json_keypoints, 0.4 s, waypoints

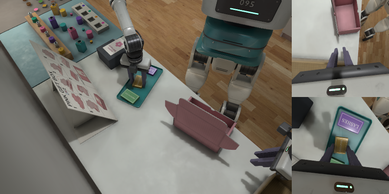R 342 -366 19, 0 0 -100, -10 100 0, 50. L 583 185 157, -13 -32 -94, -96 27 4, 21. Base. Camera 932 -30 910, -49 -25 -84, -39 92 -5
{"right": {"points": [342.1, -366.1, 138.8, 345.4, -400.6, 18.6, 338.6, -330.8, 18.9]}, "left": {"points": [599.0, 223.6, 269.3, 563.8, 190.5, 157.6, 603.0, 179.4, 156.0]}, "base": [0.0, 0.0, 0.000]}

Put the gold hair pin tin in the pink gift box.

{"right": {"points": [342.1, -366.1, 148.8, 345.2, -399.1, 28.6, 338.7, -332.3, 28.9]}, "left": {"points": [599.0, 223.6, 269.3, 563.8, 190.5, 157.6, 603.0, 179.5, 156.0]}, "base": [-0.1, 0.0, 0.000]}
